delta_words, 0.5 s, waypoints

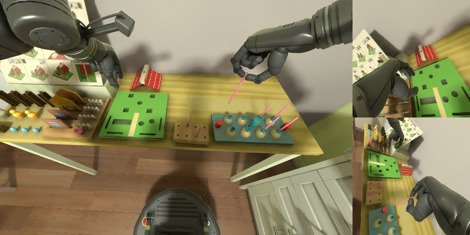R 168 207 265, -9 99 9, -73 -13 67, 0, tips 17 36 106, 19 53 107, 7 44 67, -10 41 60, -21 40 55. L -186 254 319, 0 100 0, 19 0 -98, 32, tips 15 -23 124, 24 -70 125, 7 -70 125, -10 -40 66, -21 -39 59. Base. Camera 1237, 0 82 57, 100 0 0

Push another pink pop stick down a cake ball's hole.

R right 89 down 49 away 11 tipnear 1 tipright 1t500501499i500498499m500500500r500500501l501500500 L right 0 open 1t500500500i500500500m500500500r500499499l500500500 B500500500
